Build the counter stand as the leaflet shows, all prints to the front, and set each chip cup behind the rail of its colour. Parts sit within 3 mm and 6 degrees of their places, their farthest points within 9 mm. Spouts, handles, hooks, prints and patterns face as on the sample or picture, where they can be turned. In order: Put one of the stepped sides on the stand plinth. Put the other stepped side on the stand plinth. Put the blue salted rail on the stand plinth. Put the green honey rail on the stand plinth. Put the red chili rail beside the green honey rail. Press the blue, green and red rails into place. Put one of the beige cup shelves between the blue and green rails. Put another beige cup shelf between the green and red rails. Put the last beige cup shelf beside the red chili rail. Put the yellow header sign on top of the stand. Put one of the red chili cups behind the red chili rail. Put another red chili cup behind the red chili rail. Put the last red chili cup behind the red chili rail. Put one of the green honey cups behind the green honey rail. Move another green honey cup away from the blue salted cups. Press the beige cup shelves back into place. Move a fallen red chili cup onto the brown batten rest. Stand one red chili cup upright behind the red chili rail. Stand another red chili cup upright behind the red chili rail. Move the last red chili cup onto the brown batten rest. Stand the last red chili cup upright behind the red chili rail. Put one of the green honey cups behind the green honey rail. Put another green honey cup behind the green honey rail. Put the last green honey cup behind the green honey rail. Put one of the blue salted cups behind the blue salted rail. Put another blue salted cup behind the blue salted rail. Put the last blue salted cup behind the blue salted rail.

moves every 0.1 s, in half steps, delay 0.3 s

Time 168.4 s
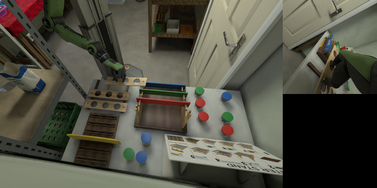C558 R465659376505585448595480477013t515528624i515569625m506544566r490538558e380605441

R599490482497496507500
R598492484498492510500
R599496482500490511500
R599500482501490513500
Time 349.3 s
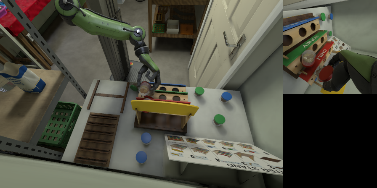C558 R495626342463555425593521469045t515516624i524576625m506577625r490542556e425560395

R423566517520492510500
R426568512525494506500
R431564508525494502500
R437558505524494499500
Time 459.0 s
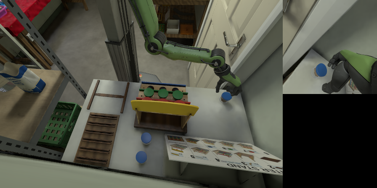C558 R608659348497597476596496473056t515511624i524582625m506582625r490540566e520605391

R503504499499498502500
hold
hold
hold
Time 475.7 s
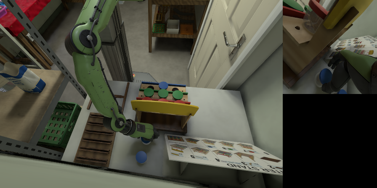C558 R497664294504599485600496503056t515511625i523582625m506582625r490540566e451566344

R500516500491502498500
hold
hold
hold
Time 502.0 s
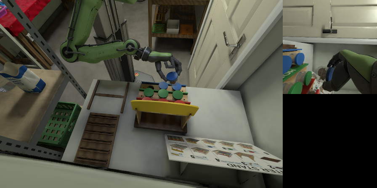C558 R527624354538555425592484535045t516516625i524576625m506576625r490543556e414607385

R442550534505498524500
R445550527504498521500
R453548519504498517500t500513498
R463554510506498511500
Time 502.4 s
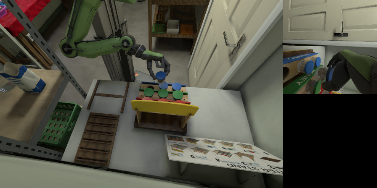C558 R515635363527562426594501534045t516516625i524576625m506576625r490543556e408606394

R472556504507498505500
R482548497506500500500
R491534496
R496518498
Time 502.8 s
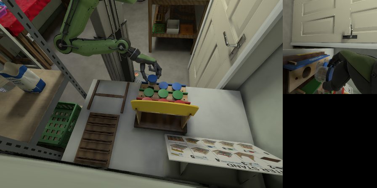C558 R507646366522567429593507536045t515516624i524576625m506576625r490543556e402603397

R500506500
hold
hold
hold
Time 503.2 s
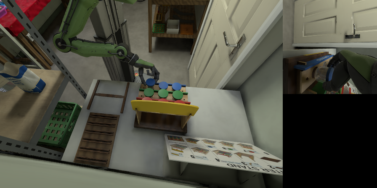C558 R506651365522568430593506536045t515516624i524576625m506576625r490543556e402603399

hold
hold
hold
R502498501
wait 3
R501508498501500498500
R501514498499500497500
R503518499
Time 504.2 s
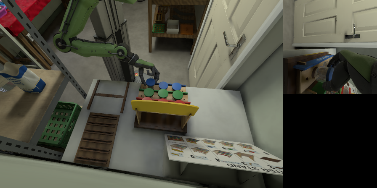C558 R506650365522567430593506536045t515516624i524576625m506576625r490543556e402603399

R502516501
R500516500
R500514500
R500508500500500500500
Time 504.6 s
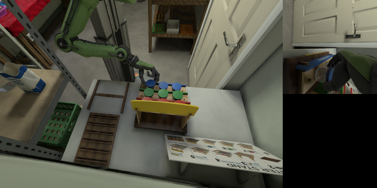C558 R506654365523567429593505535045t515516624i524576625m506576625r490543556e403605402

hold
hold
hold
hold
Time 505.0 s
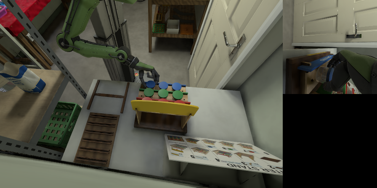C558 R506655365523566429593505535045t514516624i524575625m506576625r490543556e403606403

Rt501506500i500498500m500497500
Rt499500500i500499500m500499500
R500502500t500499500i500501500m500501500
Rt500498500i500503500m500503500
Rt500497500i500504500m500504500
Rt501495500i500506500m500506500r500499502
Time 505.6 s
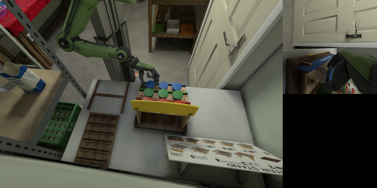C558 R506655365523567429593505535048t514514625i524576625m506576626r490543556e403606403

Rt501497500r500499505
Rt501499500r500499505
Rr500499506
Rr500499505
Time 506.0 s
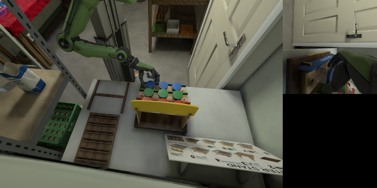C558 R506656365523567429593505535058t515510625i524582625m506583626r490542558e403606403

R501492503r500499504
R499482508502500501500
R499468513502498501500
R500456515503494499500
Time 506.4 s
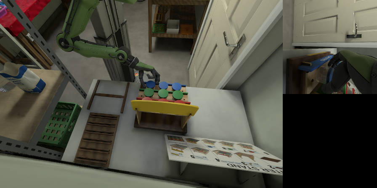C558 R506655365523567429593505535058t515510625i524583625m506583626r490540565e403606403

R515446517499492491500
R538442518498492480500
R554442521497494471500
R560444523498498464500
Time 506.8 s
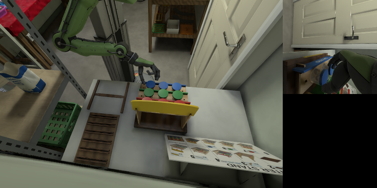C558 R507647368527567431592503539058t515510625i524583625m506583626r490540566e401602398

R556450521498502464500
R549458518499504467500
R536470513499506471500
R524480510500504480500
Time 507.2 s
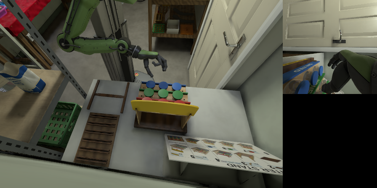C558 R519635372543558430590483540058t515510625i524583625m506583626r490540566e405609407

R513488505500502489500
hold
hold
R500502500500500500500
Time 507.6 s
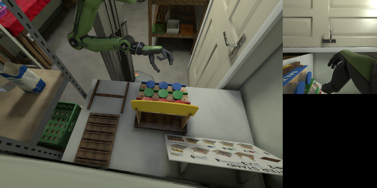C558 R525629375548550429587469538058t515510625i524583625m506583626r490540566e410614417

hold
hold
hold
hold
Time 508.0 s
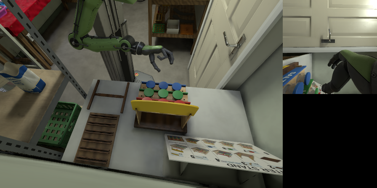C558 R525630375549550429587469538058t515510625i524583625m506583626r490540566e410614417

hold
hold
hold
hold
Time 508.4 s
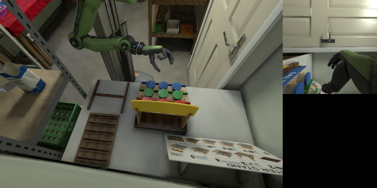C558 R525630375549550429587469538058t515510625i524583625m506583626r490540566e410614417

hold
hold
hold
hold
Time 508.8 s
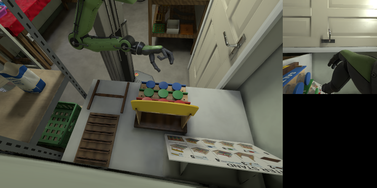C558 R525630375549550429587469538058t515510625i524583625m506583626r490540566e410614417

done
